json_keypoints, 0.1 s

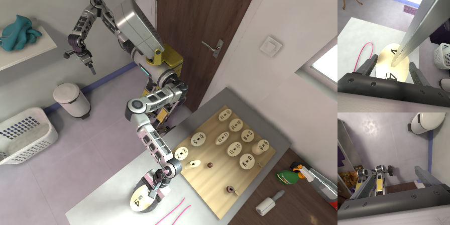R 327 -332 962, 0 0 -100, 0 -100 0, 110. L 516 515 1040, 70 1 -71, 2 -100 0, 84. Base. Camera 477 542 1827, -35 -30 -89, -75 66 8
{"right": {"points": [327.3, -331.7, 1081.9, 327.3, -266.7, 961.9, 327.3, -396.7, 961.9]}, "left": {"points": [431.3, 513.5, 1124.8, 516.7, 462.8, 1039.5, 515.0, 567.3, 1039.7]}, "base": [0.0, 0.0, 0.000]}

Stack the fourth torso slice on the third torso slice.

{"right": {"points": [327.3, -331.8, 1081.8, 327.3, -266.7, 961.8, 327.3, -396.7, 961.8]}, "left": {"points": [431.5, 513.5, 1088.0, 516.6, 467.8, 1002.6, 515.1, 562.3, 1002.7]}, "base": [0.2, 0.0, 0.000]}
